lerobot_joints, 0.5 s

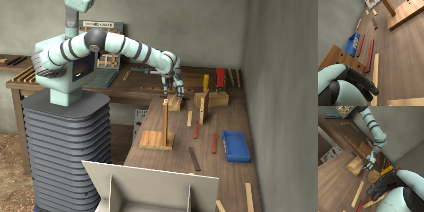R joints 126 33 -127 69 -7 63 73, 538 18 283, -2 12 -99, -17 98 12, 45, tips 13 10 104, 18 68 106, 4 67 105. L joints 11 75 -11 101 109 -60 -16, 452 402 93, 1 -2 -100, -76 65 -2, 18, tips 13 -24 105, 18 -54 106, 3 -55 105. Torso joints 239. Base. Camera 1110 -1415 893, -36 84 -41, 92 40 2
{"right_j1.pos": 125.5, "right_j2.pos": 33.4, "right_j3.pos": -127.4, "right_j4.pos": 69.0, "right_j5.pos": -6.7, "right_j6.pos": 63.4, "right_j7.pos": 73.2, "right_grip.pos": 55, "right_thumb_x.pos": 12.9, "right_thumb_y.pos": 10.5, "right_thumb_z.pos": 104.3, "right_index_x.pos": 17.9, "right_index_y.pos": 67.7, "right_index_z.pos": 105.6, "right_middle_x.pos": 3.7, "right_middle_y.pos": 67.5, "right_middle_z.pos": 105.4, "left_j1.pos": 10.6, "left_j2.pos": 75.2, "left_j3.pos": -10.9, "left_j4.pos": 100.6, "left_j5.pos": 108.8, "left_j6.pos": -59.5, "left_j7.pos": -15.6, "left_grip.pos": 23, "left_thumb_x.pos": 12.7, "left_thumb_y.pos": -23.8, "left_thumb_z.pos": 104.8, "left_index_x.pos": 17.9, "left_index_y.pos": -54.4, "left_index_z.pos": 105.6, "left_middle_x.pos": 3.0, "left_middle_y.pos": -54.9, "left_middle_z.pos": 105.0, "t1.pos": 239.2, "forward.pos": 0.0, "left.pos": 0.0, "turn_left.pos": 0.0}

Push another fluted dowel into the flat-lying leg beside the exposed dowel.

{"right_j1.pos": 125.5, "right_j2.pos": 33.3, "right_j3.pos": -127.4, "right_j4.pos": 69.0, "right_j5.pos": -6.8, "right_j6.pos": 63.4, "right_j7.pos": 73.2, "right_grip.pos": 55, "right_thumb_x.pos": 12.9, "right_thumb_y.pos": 10.4, "right_thumb_z.pos": 104.2, "right_index_x.pos": 17.9, "right_index_y.pos": 67.9, "right_index_z.pos": 105.6, "right_middle_x.pos": 3.7, "right_middle_y.pos": 67.6, "right_middle_z.pos": 105.4, "left_j1.pos": 10.2, "left_j2.pos": 73.5, "left_j3.pos": -11.8, "left_j4.pos": 99.9, "left_j5.pos": 107.0, "left_j6.pos": -58.5, "left_j7.pos": -16.7, "left_grip.pos": 23, "left_thumb_x.pos": 12.7, "left_thumb_y.pos": -23.5, "left_thumb_z.pos": 104.6, "left_index_x.pos": 17.9, "left_index_y.pos": -54.3, "left_index_z.pos": 105.6, "left_middle_x.pos": 3.0, "left_middle_y.pos": -54.9, "left_middle_z.pos": 105.0, "t1.pos": 239.2, "forward.pos": 0.1, "left.pos": 0.0, "turn_left.pos": 0.0}
